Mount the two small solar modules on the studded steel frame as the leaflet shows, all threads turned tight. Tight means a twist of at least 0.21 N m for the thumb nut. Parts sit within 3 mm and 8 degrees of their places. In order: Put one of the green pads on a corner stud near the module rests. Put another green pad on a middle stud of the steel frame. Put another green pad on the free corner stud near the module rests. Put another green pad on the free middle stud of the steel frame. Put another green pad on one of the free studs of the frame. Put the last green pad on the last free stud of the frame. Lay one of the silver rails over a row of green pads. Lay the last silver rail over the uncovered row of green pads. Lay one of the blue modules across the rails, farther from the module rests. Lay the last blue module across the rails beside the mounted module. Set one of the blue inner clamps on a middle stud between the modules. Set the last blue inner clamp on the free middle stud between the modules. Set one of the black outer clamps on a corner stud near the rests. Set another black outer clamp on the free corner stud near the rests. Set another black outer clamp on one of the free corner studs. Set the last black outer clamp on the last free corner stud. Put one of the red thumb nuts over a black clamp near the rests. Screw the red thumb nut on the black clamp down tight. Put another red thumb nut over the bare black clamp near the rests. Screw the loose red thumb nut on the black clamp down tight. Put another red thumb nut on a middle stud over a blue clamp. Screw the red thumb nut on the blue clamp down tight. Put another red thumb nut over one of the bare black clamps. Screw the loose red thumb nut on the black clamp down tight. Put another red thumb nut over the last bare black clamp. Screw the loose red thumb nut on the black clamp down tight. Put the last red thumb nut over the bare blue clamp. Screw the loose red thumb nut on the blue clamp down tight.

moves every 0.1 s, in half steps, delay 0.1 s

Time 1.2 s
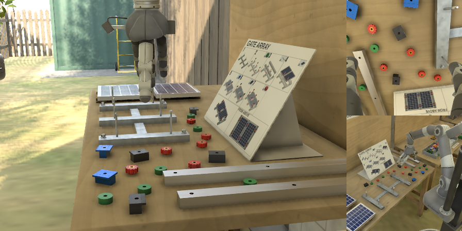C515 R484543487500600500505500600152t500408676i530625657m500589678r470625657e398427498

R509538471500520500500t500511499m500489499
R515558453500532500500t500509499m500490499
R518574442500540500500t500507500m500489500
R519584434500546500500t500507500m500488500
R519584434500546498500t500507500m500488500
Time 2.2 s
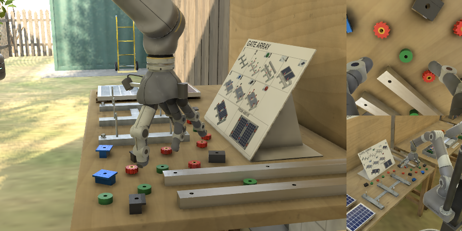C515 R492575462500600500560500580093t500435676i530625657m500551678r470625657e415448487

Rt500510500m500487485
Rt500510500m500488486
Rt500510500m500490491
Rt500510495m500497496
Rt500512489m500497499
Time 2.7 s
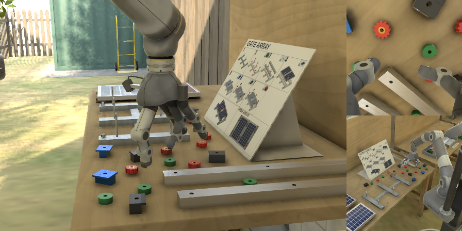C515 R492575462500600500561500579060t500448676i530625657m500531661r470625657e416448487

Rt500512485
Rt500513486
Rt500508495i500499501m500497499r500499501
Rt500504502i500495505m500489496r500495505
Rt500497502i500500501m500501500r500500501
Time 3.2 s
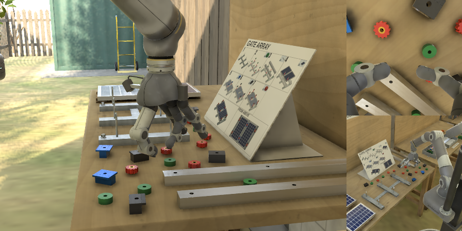C515 R492575462500600500561500579038t500466660i530624657m500528659r470624657e416448487

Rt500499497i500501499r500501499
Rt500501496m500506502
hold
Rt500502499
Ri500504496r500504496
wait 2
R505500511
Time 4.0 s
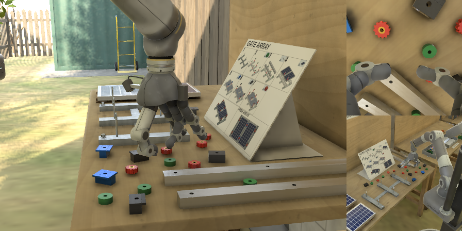C515 R492575462500600500561500579038t500468658i530622659m500529660r470622659e416448487

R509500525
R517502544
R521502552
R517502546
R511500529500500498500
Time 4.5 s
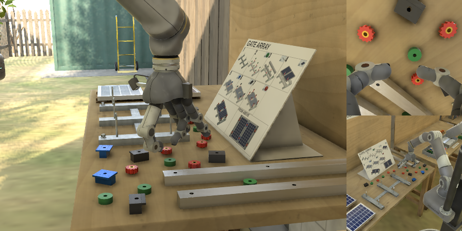C515 R495575471500600500561500579038t500468658i530622659m500529660r470622659e418449491

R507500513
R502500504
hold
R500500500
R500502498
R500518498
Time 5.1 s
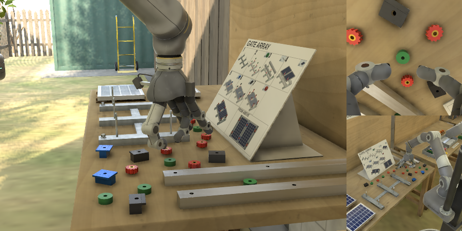C515 R497575475500600500561500579038t500468658i530622659m500529660r470622659e419448493

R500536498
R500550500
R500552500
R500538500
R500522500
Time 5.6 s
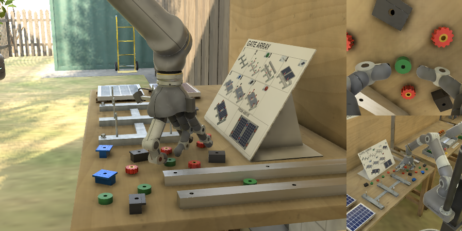C515 R497586474500600500561500579038t500468658i530622659m500529660r470622659e422454491

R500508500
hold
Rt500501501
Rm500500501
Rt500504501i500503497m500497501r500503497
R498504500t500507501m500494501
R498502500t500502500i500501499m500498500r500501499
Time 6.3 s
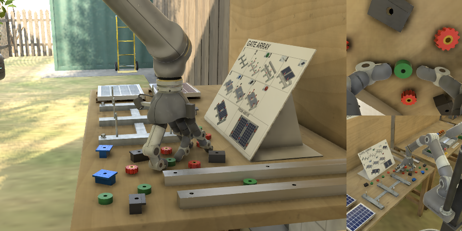C515 R497588474501600500561500579037t500469657i530622660m500529659r470622660e423455491

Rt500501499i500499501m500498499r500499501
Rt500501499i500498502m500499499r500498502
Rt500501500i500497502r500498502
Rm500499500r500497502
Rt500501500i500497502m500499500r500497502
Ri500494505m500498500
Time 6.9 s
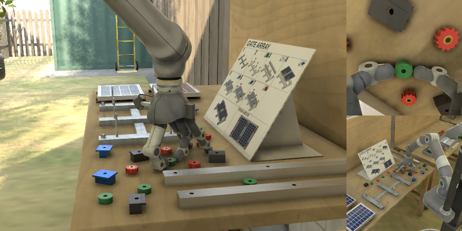C515 R497588474501600501561499579029t500473657i530619662m500525659r470619662e423455491

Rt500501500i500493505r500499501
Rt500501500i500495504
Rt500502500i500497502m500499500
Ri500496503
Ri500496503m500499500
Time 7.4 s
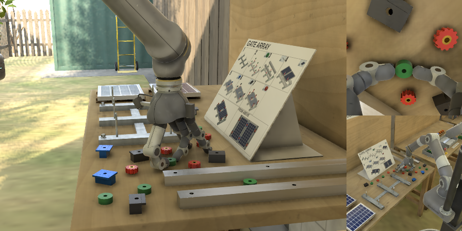C515 R497588475501600501561498579026t500474657i530617664m500523659r470617663e422455490

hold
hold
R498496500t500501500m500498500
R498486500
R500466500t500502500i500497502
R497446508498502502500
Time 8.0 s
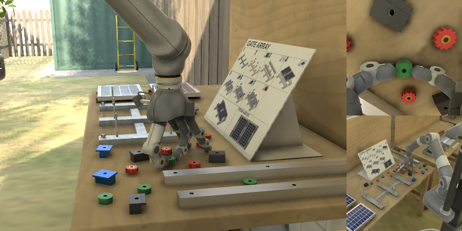C515 R497585475501600501561499579024t500474658i530614666m500522659r470617664e422454491

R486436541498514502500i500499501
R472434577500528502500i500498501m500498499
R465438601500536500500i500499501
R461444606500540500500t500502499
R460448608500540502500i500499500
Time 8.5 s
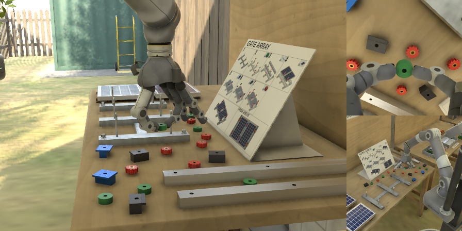C515 R491568492501600500577499563024t500475658i530612667m500522659r470617664e415439502

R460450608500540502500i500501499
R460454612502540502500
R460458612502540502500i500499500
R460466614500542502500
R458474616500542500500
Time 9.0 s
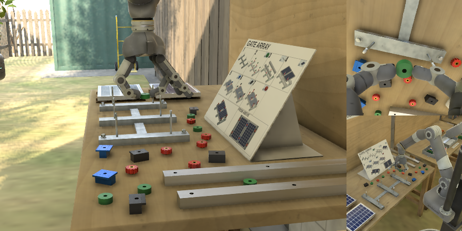C515 R479556523501600500596500529023t500475658i530611667m500522659r470617664e403425520

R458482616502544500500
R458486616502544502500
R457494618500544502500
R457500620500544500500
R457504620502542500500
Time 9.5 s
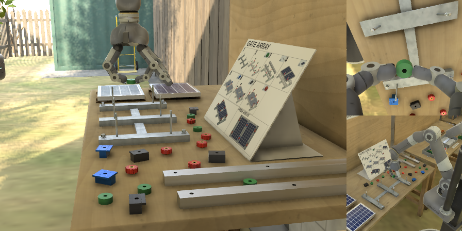C515 R467552556500600499599500486023t500475658i530610668m500522659r470617664e394420535

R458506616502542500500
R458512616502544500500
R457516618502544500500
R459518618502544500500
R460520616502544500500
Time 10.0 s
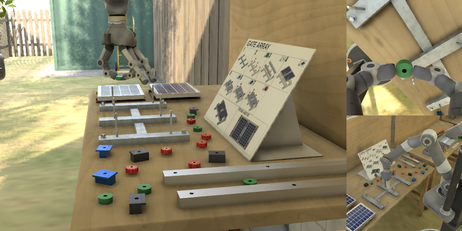C515 R455555589500600500585500447023t500475658i530610668m500522659r470617664e390421550

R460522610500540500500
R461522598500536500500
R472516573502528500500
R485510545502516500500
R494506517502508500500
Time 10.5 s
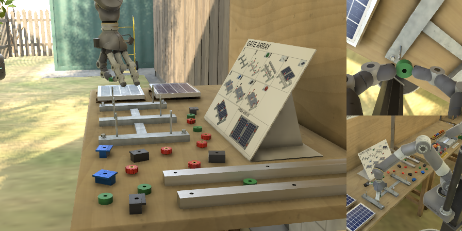C515 R446560615500600499563500422023t500475658i530610668m500522659r470617664e388427567

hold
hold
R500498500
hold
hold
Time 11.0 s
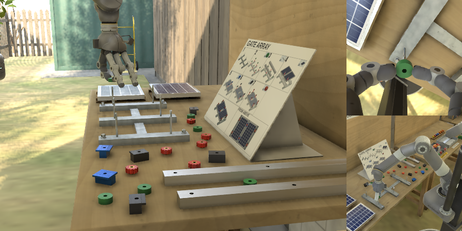C515 R445561616500600500561500421023t500475658i530610668m500522659r470617664e387427568

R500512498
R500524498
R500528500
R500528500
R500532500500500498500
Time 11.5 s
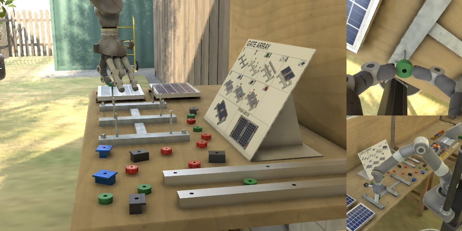C515 R445566616500600500561500421023t500475658i530610668m500522659r470617664e389429569

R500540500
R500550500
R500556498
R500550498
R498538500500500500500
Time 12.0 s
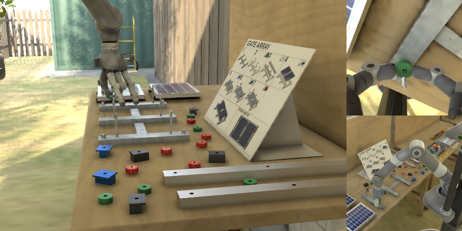C515 R446579616500600500561500421023t500475658i530610668m500522659r470617664e394435574

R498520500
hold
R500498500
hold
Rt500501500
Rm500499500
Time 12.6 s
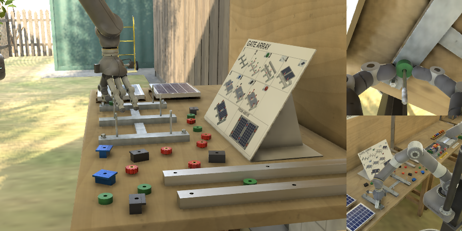C515 R445582616500600500561500421023t500475658i530610668m500522659r470617664e395438576

Rt500499500m500501500
Rt500498500m500502500
Rt500496500m500504500
Rt500495500m500505500
Rt500495500i500507495r500504497
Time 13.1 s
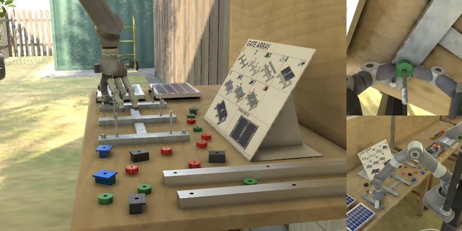C515 R445582616500600500561500421027t500473658i530610668m500524659r470617664e395438576

Ri500510493m500503500r500506495
Ri500510493
Ri500507494r500505495
R500496500i500505496
R500482500r500503497
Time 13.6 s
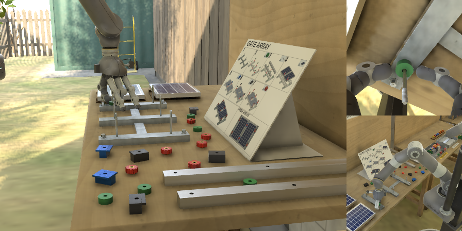C515 R445582616500600500561500421037t500469658i530621660m500529659r470622660e395438576

R500460498i500502498r500503497
R500424496r500503497
R501398488500502500500r500503497
R505400454498508500500m500501501r500503497
R509420416498514502500i500501500r500506494
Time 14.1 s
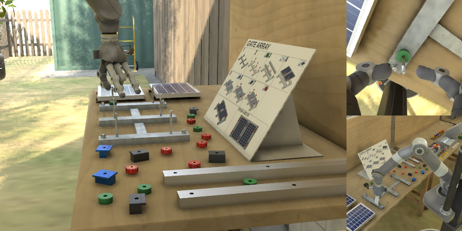C515 R446567615501600500561500421037t500468658i530624657m500529659r470618663e389429570

R514456389500518502500
R515486373500520502500
R514498369500520502500
R514500369498520500500
R514500369498522500500
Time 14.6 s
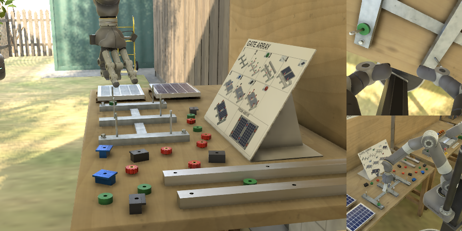C515 R449555585500600501547500412038t500468658i530625657m500530660r470619662e384419553

R514500371500522500500
R514504371500520500500
R516506369498520500500
R514508371498520502500
R514510371498522502500
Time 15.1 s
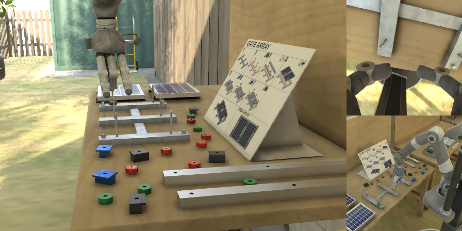C515 R453556549501600501528500404038t500468658i530625657m500530660r470619662e384416541

R514512371498522500500
R516514371498520500500
R516514371498520500500
R515516373500520500500
R513518373500522498500
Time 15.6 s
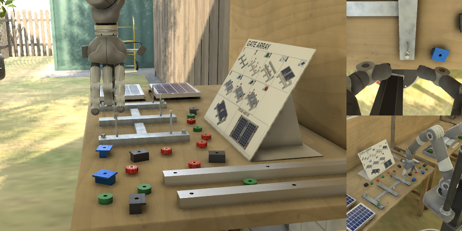C515 R457560513500600500508500400038t500468658i530625657m500530660r470619662e392419531

R514520371498522498500
R513520373498520500500
R513522373498520500500
R515524373498520500500
R513524373498520500500
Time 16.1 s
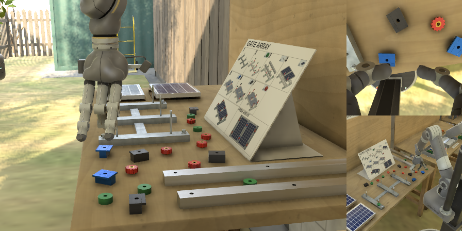C515 R461565477500600500488500401038t500468658i530625657m500530660r470619662e404426517

R513524373498520498500
R513526375500520498500
R513524379500520498500
R514522389498518498500
R509516418498514498500
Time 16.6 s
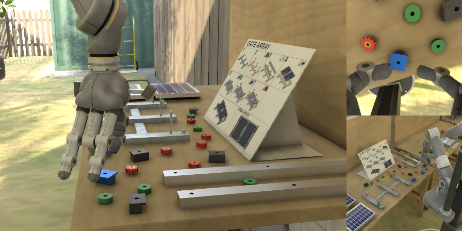C515 R465572442500600501469501405038t500468658i530625657m500530660r470619662e415441499

R505510448498508500500
R503504476498504500500
hold
R500500502
hold
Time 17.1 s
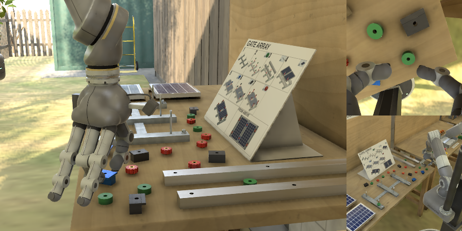C515 R467575429500600500462500408038t500468658i530625657m500530660r470619662e418448491

R500502500
R498512496
R495526491
R493544489
R493552491
